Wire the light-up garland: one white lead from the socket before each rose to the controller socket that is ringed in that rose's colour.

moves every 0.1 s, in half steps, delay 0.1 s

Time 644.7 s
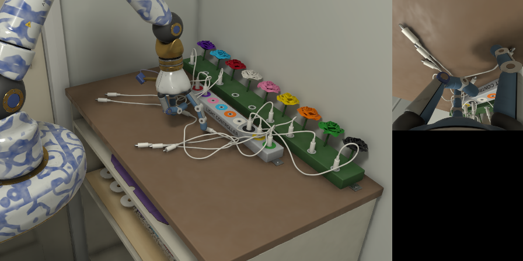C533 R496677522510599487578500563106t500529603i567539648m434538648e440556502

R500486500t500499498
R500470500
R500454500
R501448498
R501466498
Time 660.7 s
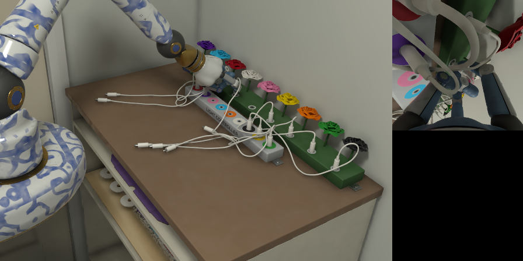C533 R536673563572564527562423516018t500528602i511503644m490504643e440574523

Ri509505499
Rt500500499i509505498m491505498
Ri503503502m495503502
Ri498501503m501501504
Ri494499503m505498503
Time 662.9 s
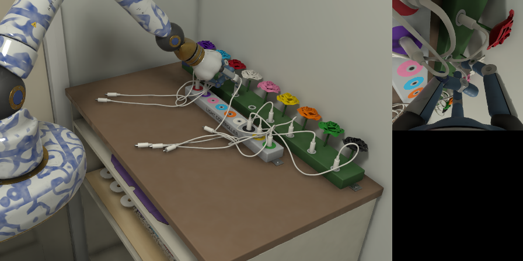C533 R535669563571565527563424517024t500529602i514508647m487508647e437571522

Ri482490486m518490486
Ri480494486m519493486
Rm520494486
Ri480496486m520495486
Rt500500499
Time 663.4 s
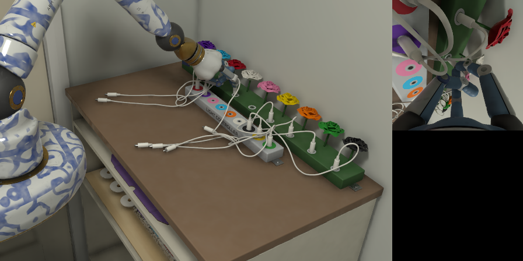C533 R536668563571565527563424517012t500528603i507500642m493500642e437571522

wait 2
R498508499
R500512497
R500516497
R500518500
R499522502t500500501
R499524502
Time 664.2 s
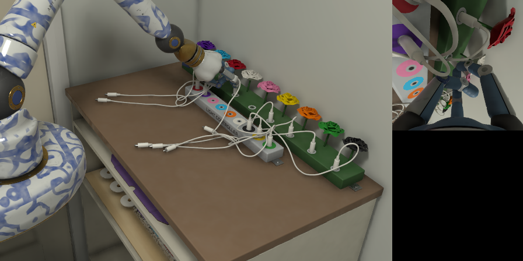C533 R536669563572564527562423516012t500528601i508502643m494502643e438572522

R499524502
R497522500t500500499i480493485
R499522502i480492485m519491486
Rm519491486
hold
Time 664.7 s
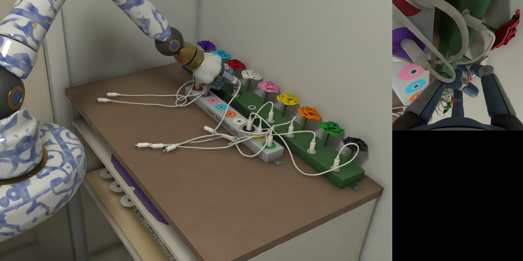C533 R536671563572564527562423516014t500528602i508504643m494505643e438573523

hold
Rt500500501i509505499m490506500
Rm491505499
Ri510504499m490504499
Ri510504499m488504499
Ri503501501m492503502
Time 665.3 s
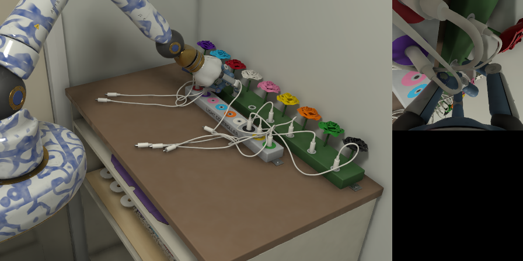C533 R536673563571565527563424517027t500528602i517509642m485510641e439574523

Rt500500499i498499503m499500504
Ri494498503m506497503
Ri496498503m506497503
Ri498499502
hold
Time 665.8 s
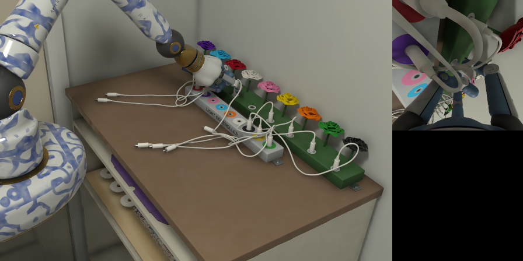C533 R536673563571565527563424517027t500528601i515509645m484509646e439574523

Rt500500501
hold
R498498499
R494492498
R488484496
R482476493
R479470491
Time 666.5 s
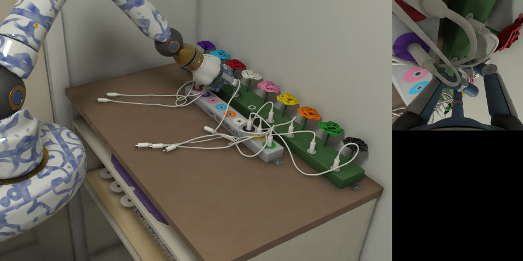C533 R534671562571565527563424517026t500529602i515509646m485509646e438572522

R479462488499498502500
R478458477498498506500
R478460451491498514500
R479468424488496521500
R485484408486494527500
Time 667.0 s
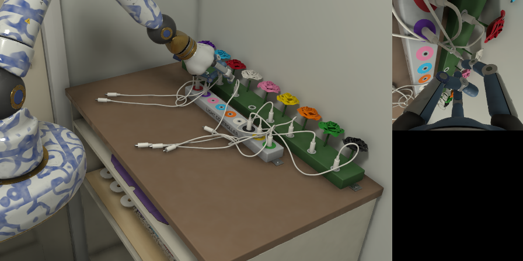C533 R528662557568569526566427520026t500528602i515509646m485509646e433562515

R490500402485494531500
R494516403482492532500
R494528405482492532500
R497546415486494530500
R497560431490494525500
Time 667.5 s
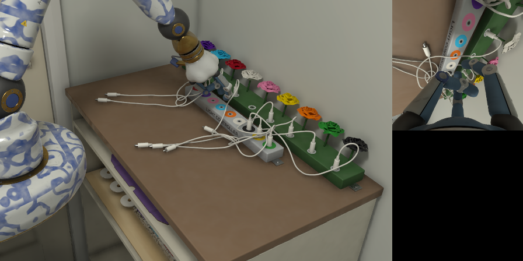C533 R524664532546587519580450532026t500528602i515508646m485509646e441553496

R498560458492496517500
R498548480
R498526496
R500510497
hold
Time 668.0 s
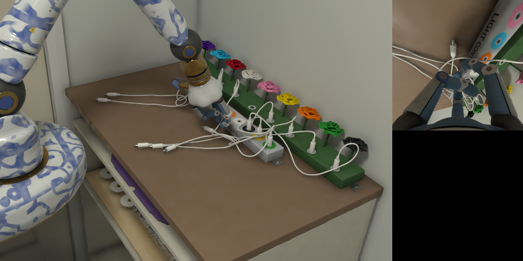C533 R523676522535593515585462537026t500529602i515509646m485509646e451557493

hold
R502508501
R503516500500500503500
R501524498
R501526498
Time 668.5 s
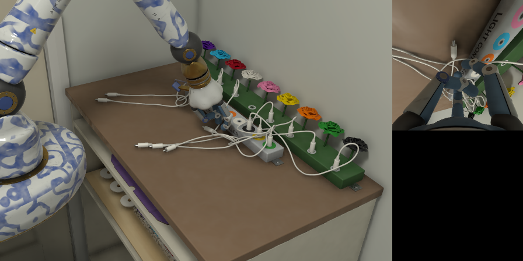C533 R523678522534593515585463537026t500528602i515509646m485509646e453558493

R500522500
R500516500
R495508493
R490504487
R487504481
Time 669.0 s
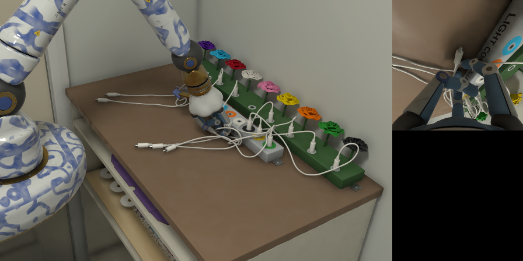C533 R523683521534593515585463537026t500528602i515509646m486510646e456560493

R483502476
R482502475i499498500
R483502473
R485502477
R487502481
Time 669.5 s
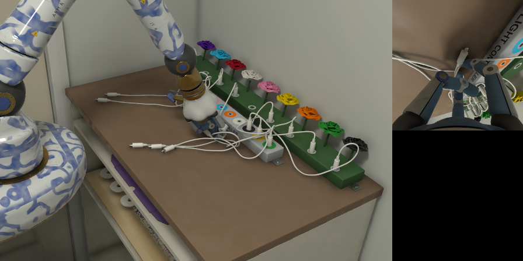C533 R520683517534593516585462537028t500529602i517512647m486511646e455557489

R492494488
R498482496
R503472503
R503468505
R502478504
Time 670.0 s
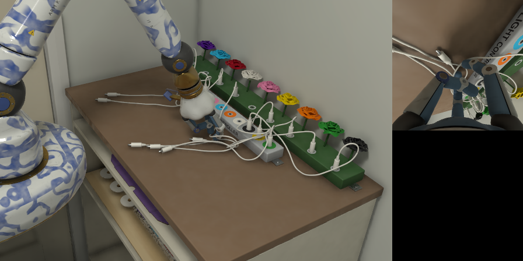C533 R518680514534593515585463537026t500529602i515509647m485509646e453555487

hold
hold
hold
hold
R504492498500504513500
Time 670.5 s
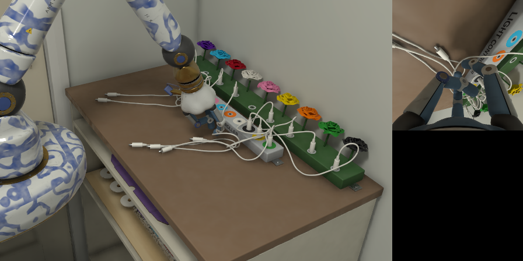C533 R518677515534593515585463537026t500528602i515509647m485509646e451554487

R505486497500510531500
R507486495499518548500
R508488496498522560500
R511490496494522567500
R509492495491522568500
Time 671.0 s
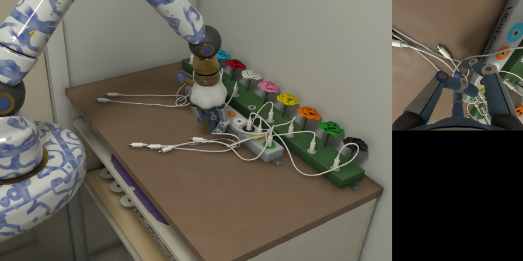C533 R519675514505599513596491527026t500528602i515509647m485509646e457558488

R509496495489524568500
R508500496487524567500
R508508496484522567500
R504512495481518565500
R499518494484514551500
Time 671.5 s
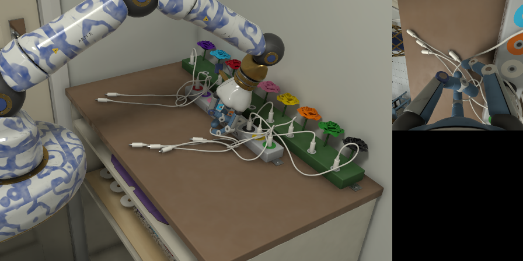C533 R520673513450586509587550505026t500529602i515509647m485509646e479585490

R495520496489510535500
R496514499495506519500
hold
hold
hold
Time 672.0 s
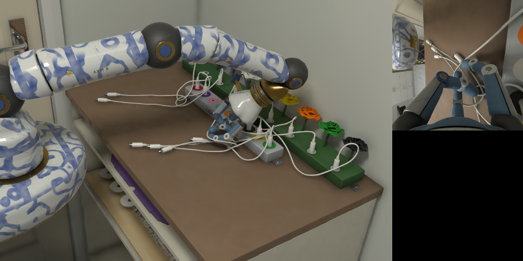C533 R519676513429570507569572494026t500528602i515508647m485509646e488608489

hold
hold
R489500501500498500500
R479500504500496500500
R472500506500494500500
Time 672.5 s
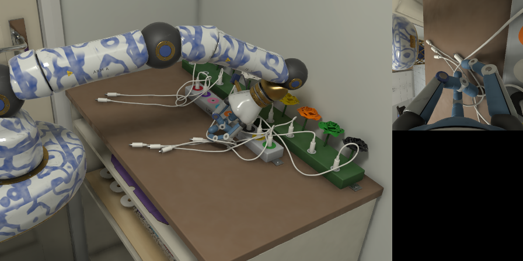C533 R518676513428570506569572494026t500528602i515508647m486509646e488607489

R472502503500494500500
R480510502
R489520501500498500500
R497522500
R500518500
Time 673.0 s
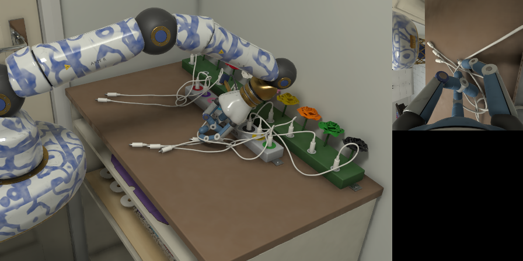C533 R512678514428570504569572497026t500529602i516509647m486509646e486601492

R500510503
R497504507
R494500511
R496500512
R496500512
